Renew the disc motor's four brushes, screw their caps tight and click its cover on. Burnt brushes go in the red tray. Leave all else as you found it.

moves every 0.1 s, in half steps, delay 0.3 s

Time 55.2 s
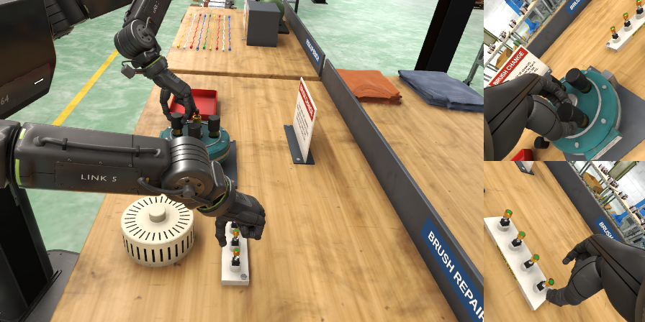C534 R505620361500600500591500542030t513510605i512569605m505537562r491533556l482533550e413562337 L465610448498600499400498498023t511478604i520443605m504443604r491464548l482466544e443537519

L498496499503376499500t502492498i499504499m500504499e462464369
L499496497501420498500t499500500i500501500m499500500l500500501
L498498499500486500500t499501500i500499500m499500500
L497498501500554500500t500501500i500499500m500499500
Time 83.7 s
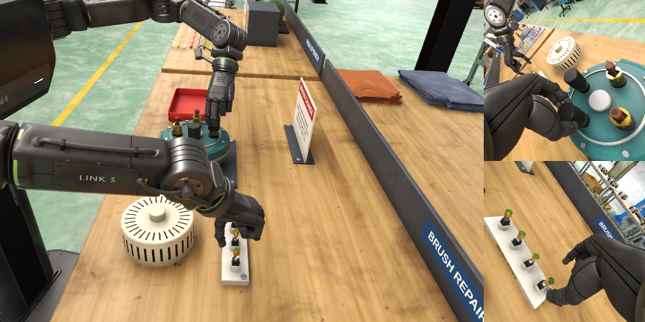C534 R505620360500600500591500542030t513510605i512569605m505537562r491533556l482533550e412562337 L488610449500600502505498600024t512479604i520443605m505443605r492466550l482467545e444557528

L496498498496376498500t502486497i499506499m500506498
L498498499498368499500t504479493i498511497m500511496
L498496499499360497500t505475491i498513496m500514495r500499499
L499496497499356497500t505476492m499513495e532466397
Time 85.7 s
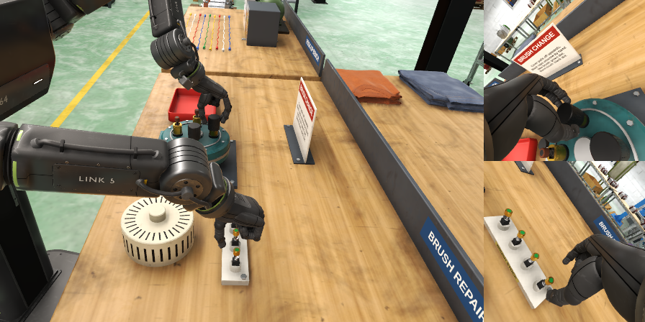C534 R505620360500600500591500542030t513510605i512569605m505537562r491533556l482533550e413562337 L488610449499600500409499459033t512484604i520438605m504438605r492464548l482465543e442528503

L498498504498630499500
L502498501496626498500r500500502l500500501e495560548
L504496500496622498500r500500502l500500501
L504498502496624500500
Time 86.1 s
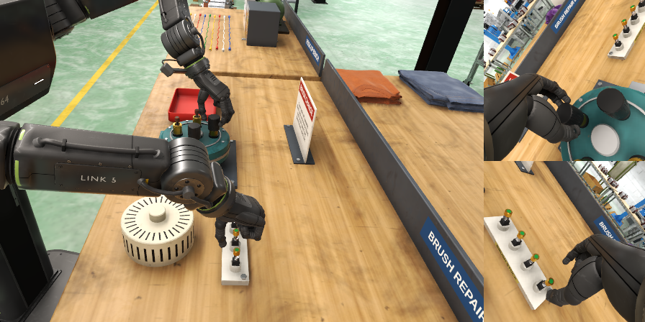C534 R505620360500600500591500542030t513510605i512569605m505537562r491533556l482533550e413562337 L488610449499600501407498536036t512485604i520437605m505437606r492466552l482466548e441540526

L501498503497630501500
L497498501497636503500r500500501
L496498498495638502500t500499500i500502500m500502500l501500501e542552425
L495498496495618502500t500495500i500505500m500506500
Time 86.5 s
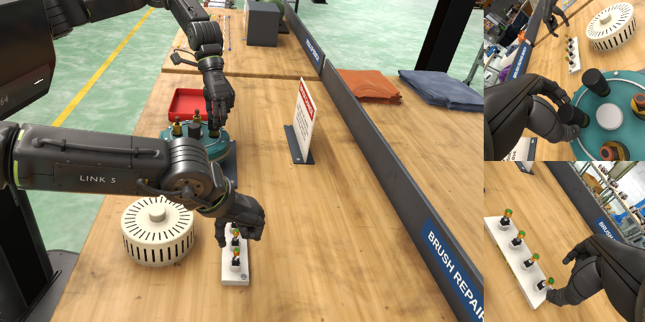C534 R505620360500600500591500542030t513510605i512569605m505537562r491533556l482533550e413562337 L488610449500600502462498592036t512485604i520437605m505437606r492466555l482467549e441551532

L495498496496592500500
L494498498498572499500t500496500i500504500m500504500e522490431
L494500500500562500500t500499500i500501500e515442422
L496500500500556500500t501490498i499504499m500505498r500500499l500500499e509402402
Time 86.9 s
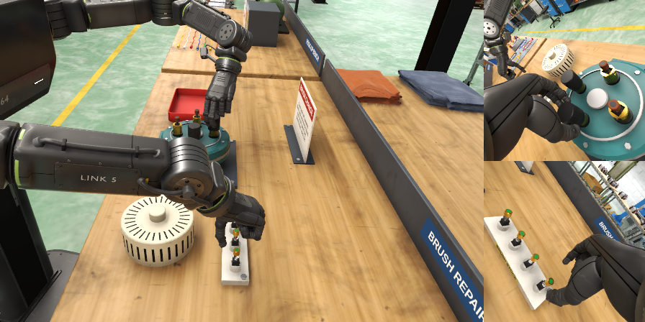C534 R505620360500600500591500542030t513510605i512569605m505537562r491533556l482533550e413562337 L488610450500600501535500594032t513483604i520439605m505439606r492466556l482467550e447561523

L502496501501538498500t502479494i499509497m499509496r500500497l500500498e502414416
L504494502502514496500t502472491i499511497m499511495
L502496501503464497500l500500498e489486526
L499498502503414499500t499474491i498512496m500512495r500500498l500500498e479506587
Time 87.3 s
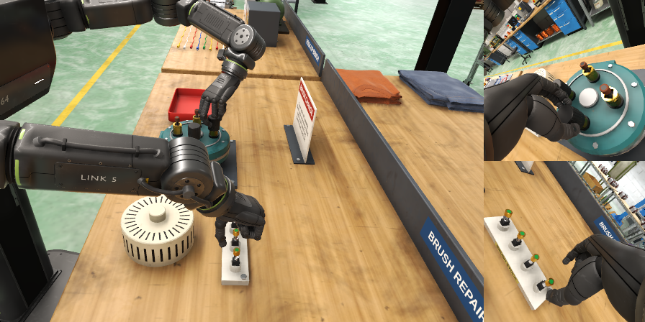C534 R505620361500600500591500542030t513510605i512569605m505537562r491533556l482533550e413562337 L487610449499600499569501573027t513483605i520443605m505444605r492466556l482467550e450554511

L499496502503376499500t499475491r500500498e468512619
L499496502499360497500t498479493i498510497m500510496r500500498l501500498e460504617
L501496503499354497500t499483495i499507498m500508497r500500498e455478592
L500494500497356497500t499488497i499505499m500506498r500500498l500500498
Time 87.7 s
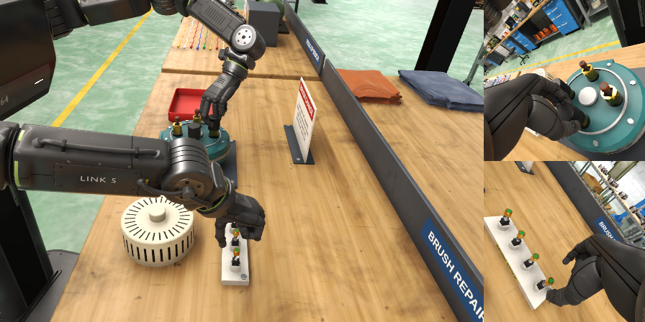C534 R505620360500600500591500542030t513510605i512569605m505537562r491533556l482533550e413562337 L488610449500600501561500579023t515479604i520444605m505445604r492466553l482467547e449548511

L501496498494372498500t499491498i499504499m500505499r500500498
L498496499494394498500t499493498r500499498l500500498
L497496501496412498500l500499498e472392436
L497496503500418500500t500488497i499505499m500506498l500499499e481422442
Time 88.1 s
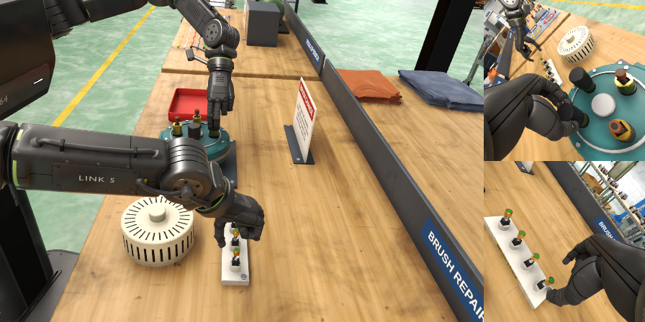C534 R505620360500600500591500542030t513510605i512569605m505537562r491533556l482533550e413562337 L488610449500600503495497600023t513479604i520444605m505443605r492467550l483467546e442545527

L497496503500414500500t501481495i499508498m500509497r500499499e493466465
L499496502498406499500t502475492i499512497m500513495l500499500e510506487
L499496502499396497500i499512496m500514494e526538494
L499496502499380497500t503478493r499499499e541560485
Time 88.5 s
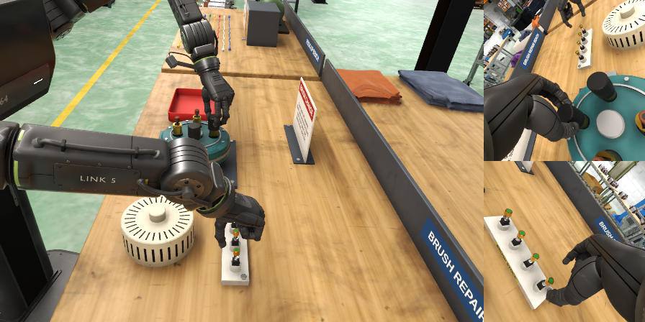C534 R505620360500600500591500542030t513510605i512569605m505537562r491533556l482533550e413562337 L488610449500600501434499575024t513480604i520444605m505443605r492466548l482466543e437527519

L499496502499366497500t503481494i498509497m499510496
L497496501499358497500t502486496i498506498m499508497e535520411
L496496500501354498500t502490497i498504499m499505498e517480366
L495496502501354498500t501492499i499503500m500504499e497460341
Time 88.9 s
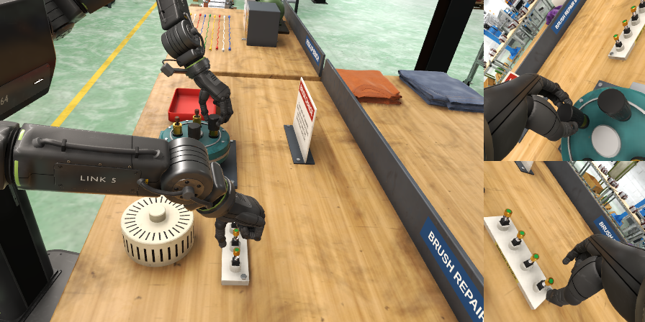C534 R505620360500600500591500542030t513510605i512569605m505537562r491533556l482533550e413562337 L488610449499600501404499528023t512479604i521445605m506443605r492465547l482465543e440530517

L497496503503354499500i499503499m500506498e491472345
L495496502503354499500t502487497i499506498m500508497e483484343
L496496500500372500500t501491498i499504499m500505498e477494358
L496496498500414500500t500498499i500501500m500501500
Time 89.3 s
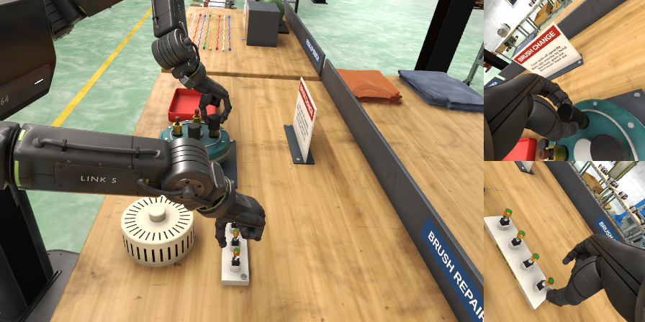C534 R505620360500600500591500542030t513510605i512569605m505537562r491533556l482533550e413562337 L488610449499600500414499449024t513480604i520444605m505443605r491464547l482465543e443529500

L496494498499476497500t499501500i500499500m500499500
L497496501500546500500t500502500i500499500m500499500
L497498503500600500500t500503500i500498500m500499500e505484576
L497498503499632502500t500504500i500498500m500498500e514494621
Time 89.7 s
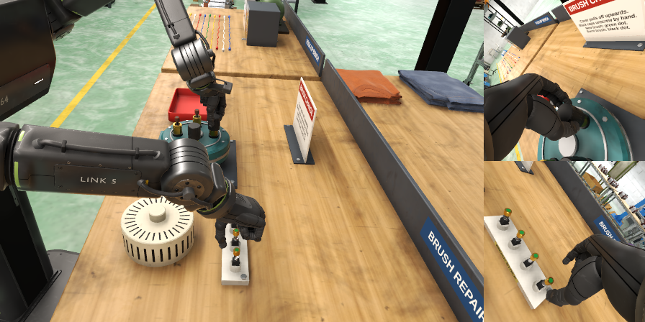C534 R505620360500600500591500542030t513510605i512569605m505537562r491533556l482533550e413562337 L488610449500600500471500404025t513480604i520443605m506442605r491464547l482465543e440527477

L497500501497642501500t500504500i500497500m500497500e517510646
L497500501497646501500i500497500r500501501l500500501e518538664
L496500500498646499500t500501500i500497500m500498500r501502503l500500502e518576679
L496498500498646499500r500501505l501502504e512604683
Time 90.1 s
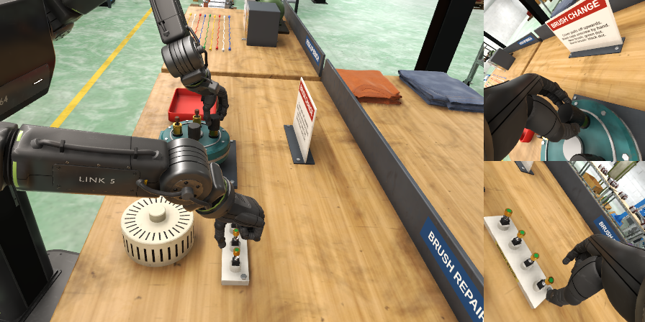C534 R505620360500600500591500542030t513510605i512569605m505537562r491533556l482533550e412562337 L488610449499600501437500423030t513483604i520441605m506440606r491464547l482465543e440524485

L498498504497644497500l500501502
L500498506497642497500t500499500r500500502l501501504
L500498506498638499500r500500502l500501503
L499498502498632499500
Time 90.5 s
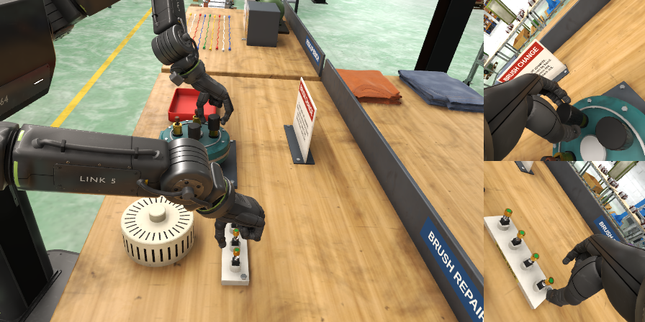C534 R505620360500600500591500542030t513510605i512569605m505537562r491533556l482533550e413562337 L488610448498600501400498495036t513485604i520437605m506437606r492466550l482465545e443533513

L502496501496624498500r500500502e499550532
L504498502496624498500r500500502l501500501
L502496501496628500500
L500498500495636502500
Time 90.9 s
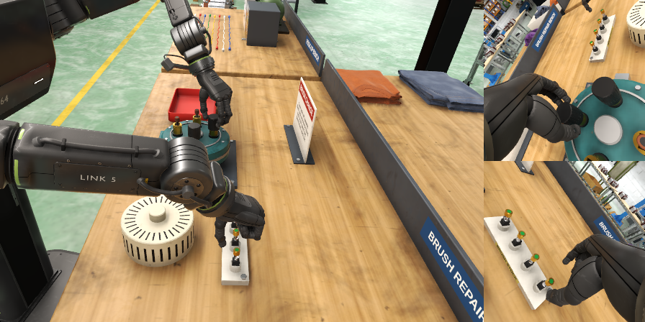C534 R505620360500600500591500542030t513510605i512569605m505537562r491533556l482533550e413562337 L488610449498600502427497568035t513484604i520437605m506437606r492466553l482467549e440542529

L496498498495642502500i500501500m499501500r500500501e546568432
L496498498495628502500t500495500i500505500m499506500
L494496498496602500500
L494498498497576501500i500505500e524506432
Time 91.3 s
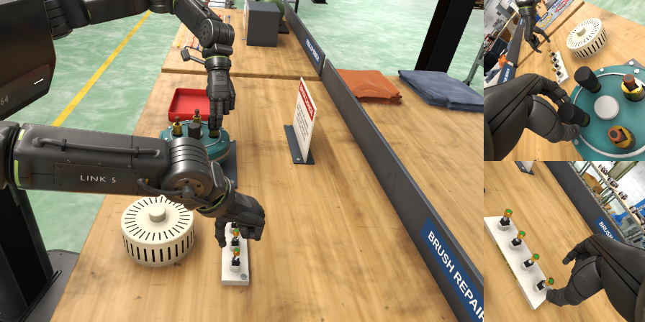C534 R505620360500600500591500542030t513510605i512569605m505537562r491533556l482533550e413562337 L488610450500600503490497599035t513484604i520437605m506437606r492466555l482467550e443554530

L494500500500562500500i499502500m500502499e518472432
L494500498500558500500t500487497i499505499m500506498r500500498l500500499e514426410
L498498499501548498500t501477493i499510497m500510496l500500498e504408406
L502496501t501473490i499511496m500511495r500500497
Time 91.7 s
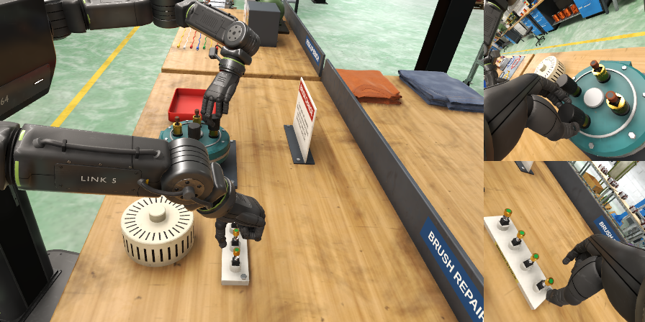C534 R505620360500600500591500542030t513510605i512569605m505537562r491533556l482533550e413562337 L488610449499600500552500586027t513481605i520442605m505442606r492466556l482467550e449560519

L502496501502512496500i499509497m500510496l501500498
Lt499473491i498511497m500512496r500500498l501500498
Lt498474491m500512495r500500498
Lt498478493i499510497m500511496r500500498l500500498
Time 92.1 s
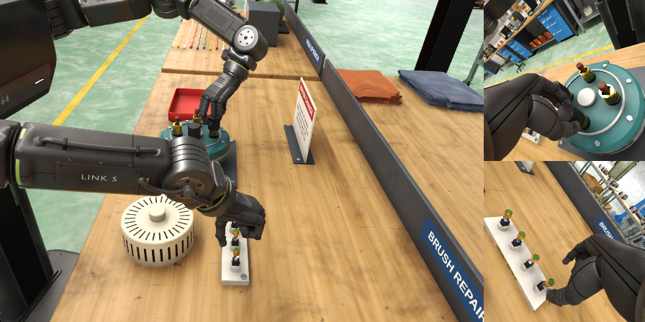C534 R505620361500600500591500542030t513510605i512569605m505537562r491533556l482533550e413562337 L488610449499600499574501568023t515480604i520445605m505444605r492466553l482467548e450549506

L498496499501494498500t497485496i499506498m500507497r500500498l500500498
L498498499503458499500t496490498i499504499m500505498r500500498e493502538
L499498502503412499500t495493498i499502499m500504499r500500498l500500498e483510586
L499498502501376498500t496494499i499501500m500503500r500499498l500499499e470514620
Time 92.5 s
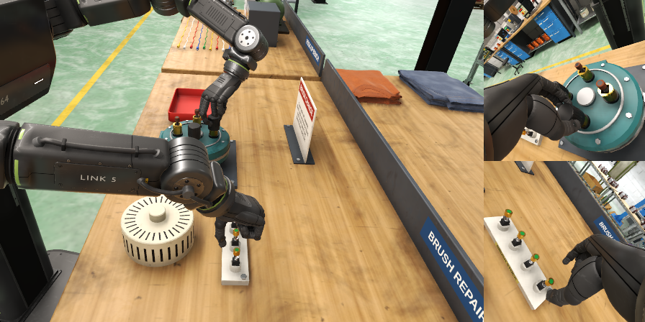C534 R505620360500600500591500542030t513510605i512569605m505537562r491533556l482533550e413562337 L488610449500600500575501566023t516479604i520444605m506444605r492466551l483467546e450547505

L499496502499360497500t498495499i500501500r500499499e461510620
L499496502496356498500t501491498i499503499m499505498r500498500e457484593
L500496500496356498500t502490498i499505499m499507497l500499500e457444551
L499496497496374498500t502490498r499499499l500499499
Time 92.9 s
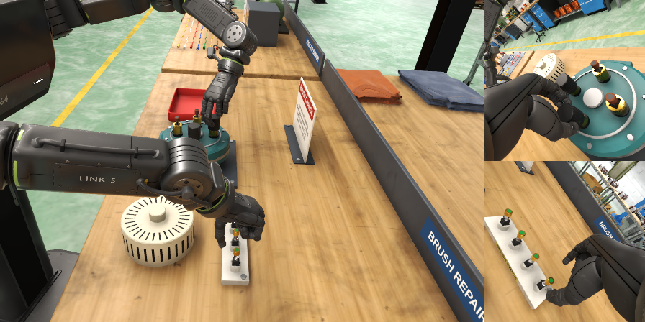C534 R505620360500600500591500542030t513510605i512569605m505537562r491533556l482533550e413562337 L488610449500600502536498593025t511480604i520443605m506442606r492466548l482466544e447548516

L497496497496394498500t502485496i499508498m500509497
L498496499496412498500t502479494i499510497m500511496e471386434
L497496501498418499500t502480494e479414437
L497496503500414500500i499508498m499509497e491458459
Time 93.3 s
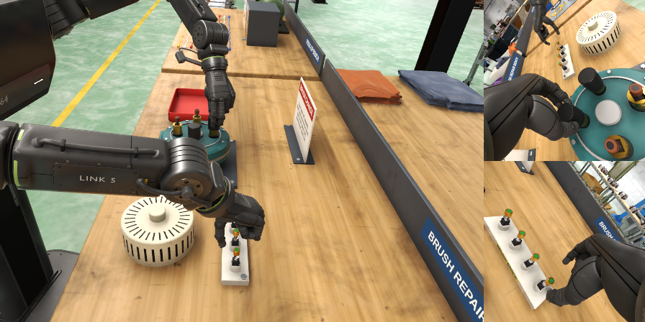C534 R505620360500600500591500542030t513510605i512569605m505537562r491533556l482533550e413562337 L488610449500600502459498591024t513480604i520444605m505443605r491464548l482465543e440541527

L497496501500406500500t502483495i499507498e509502484
L497496501499396497500t503485496i499506498m499508497r500499499e525536493
L499496502500380496500t503488497i499505498m500507497e541560485
L499496502500366496500t503490498i499505499m500506498
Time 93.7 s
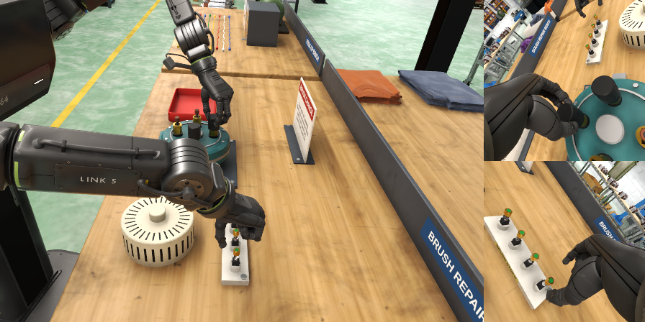C534 R505620360500600500591500542030t513510605i512569605m505537562r491533556l482533550e413562337 L488610449498600501421498562023t512479604i520444605m505443606r491464547l482465543e436526518

L497496501499356497500t503489497m500507497e538520410
L496496498501354498500t502485496i498507498m500509497e518478364
L496496500503352499500t502485496m500508497e498458339
L497496501503352499500t502484496i499507498e492472343
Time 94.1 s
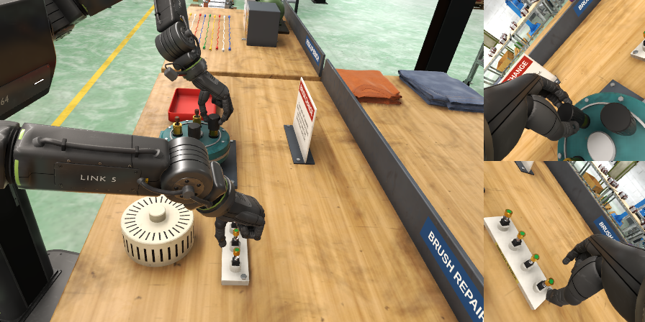C534 R505620360500600500591500542030t513510605i512569605m505537562r491533556l482533550e413562337 L488610449499600500400499499024t513480604i520444605m505443605r491464547l482465543e441532516

L495496502503352499500t503481495i499508498m500510497e483486343
L496496500500370500500t502489497i499505499m500506498e477496358
L496494498500414500500t500498500i500501500m500501500
L496494498500474500500t499501500i500499500m500499500
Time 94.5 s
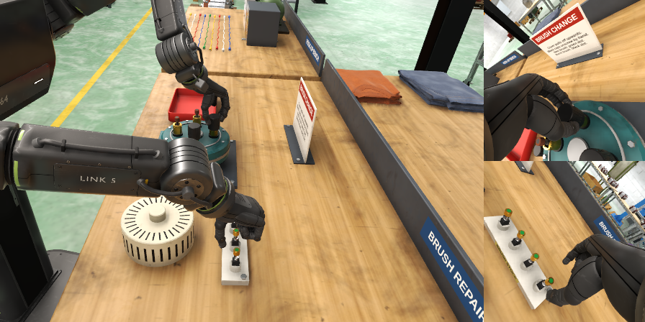C534 R505620360500600500591500542030t513510605i512569605m505537562r491533556l482533550e413562337 L488610449500600500434500425024t513480604i520444605m505443605r491464547l482465543e443527493

L497496501500544500500t500502500i500499500m500499500
L495498502499598502500t501502500i499498500m500499499e505484576
L495498502499630502500t500503500i500498500m500498499e513494618
L496500500499642502500t500504500i500497500m500497500e518510644
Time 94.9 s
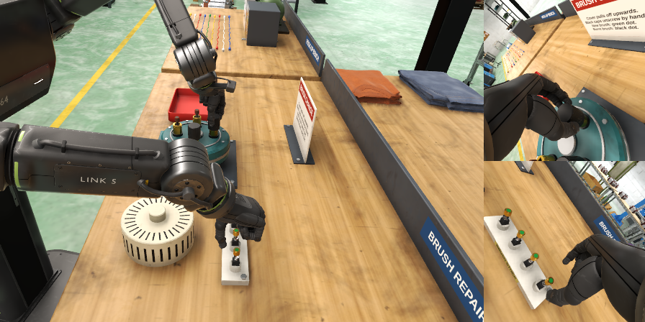C534 R505620360500600500591500542030t513510605i512569605m505537562r491533556l482533550e413562337 L489609449500600500472500404027t513481605i520442605m505441606r491464547l482465543e440526476

L497500501498646499500t500503500e521542663
L496500498498646499500t500501500i500498500m500497500r500501502l500500501e520576680
L497498501498646499500r500501503l501502503e511600680
L498498504498644499500i500499500r500502506l500502504
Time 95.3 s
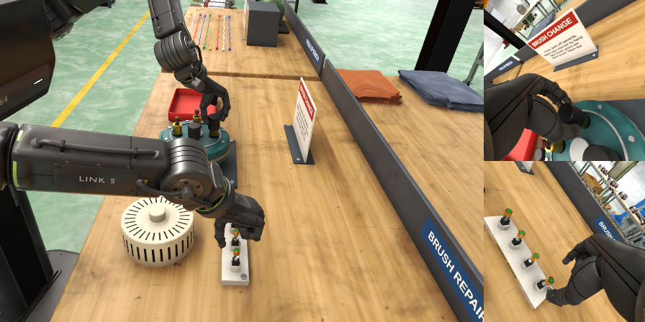C534 R505620360500600500591500542030t513510605i512569605m505537562r491533556l482533550e413562337 L488609449499600500416499446033t513484605i520440605m505439605r491464547l482465543e440524491

L500498506499642497500i500499500r500500504l500501502
L498500506498638499500r500500503l500500501
L500498504496630498500i500499500r500500502l501500501
L503498503496622498500
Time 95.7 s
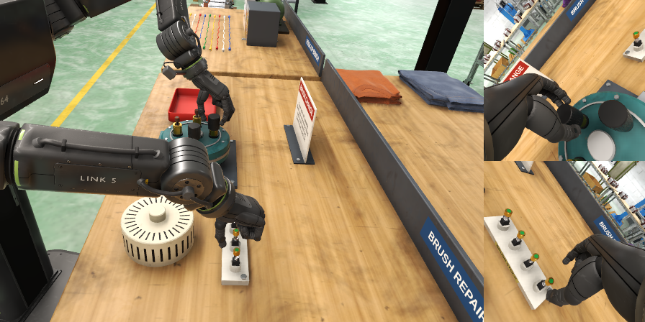C534 R505620360500600500591500542030t513510605i512569605m505537562r491533556l482533550e413562337 L488609449498600501401498516035t513485604i520438605m505437605r491465550l482467546e442536519

L504498502496624500500t499500500r500500502l500500501
L502498501497632501500l500500501
L498498499497640503500r500500501l500500501e539582460
L496498498495644502500t500499500i500501500m500501500r500501501l501500502
